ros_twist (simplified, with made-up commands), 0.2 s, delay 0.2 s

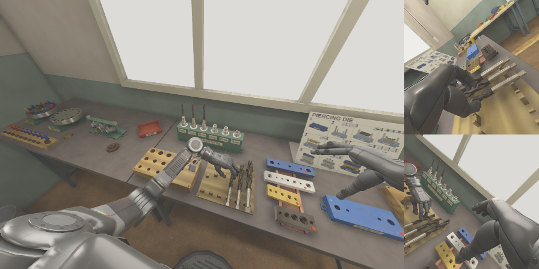R 386 -209 314, 24 29 -93, 81 46 36, 96, tips 15 -12 123, 21 106 124, 4 106 125, -13 107 122, -28 104 102. L 443 40 62, 3 -41 -91, -7 91 -41, 30, tips 15 -24 125, 23 -68 126, 6 -70 125, -10 -40 66, -22 -39 60. Base. Head 21 41. Camera 71 29 625, 70 28 -65, 36 -93 0

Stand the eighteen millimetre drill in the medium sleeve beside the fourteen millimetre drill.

right_twist: {linear: {x: 0.000, y: 0.000, z: 0.000}, angular: {x: 0.00, y: 0.00, z: 0.00}}
right_gripper: {position: 0.096}
right_thumb: {thumb_x: 0.000, thumb_y: 0.000, thumb_z: 0.000}
right_index: {index_x: 0.000, index_y: 0.000, index_z: 0.000}
right_middle: {middle_x: 0.000, middle_y: 0.000, middle_z: 0.000}
right_ring: {ring_x: 0.000, ring_y: 0.000, ring_z: 0.000}
right_little: {little_x: 0.000, little_y: 0.000, little_z: 0.000}
left_twist: {linear: {x: 0.000, y: 0.000, z: 0.000}, angular: {x: 0.00, y: 0.00, z: 0.00}}
left_gripper: {position: 0.021}
left_thumb: {thumb_x: 0.000, thumb_y: 0.031, thumb_z: 0.009}
left_index: {index_x: 0.000, index_y: -0.016, index_z: 0.004}
left_middle: {middle_x: 0.000, middle_y: -0.003, middle_z: 0.006}
left_ring: {ring_x: 0.000, ring_y: 0.000, ring_z: 0.005}
left_little: {little_x: -0.002, little_y: 0.000, little_z: 0.007}
cmd_vel: {linear: {x: 0.000, y: 0.000}, angular: {z: 0.00}}
head: {pan: 0.00, tilt: 0.00}
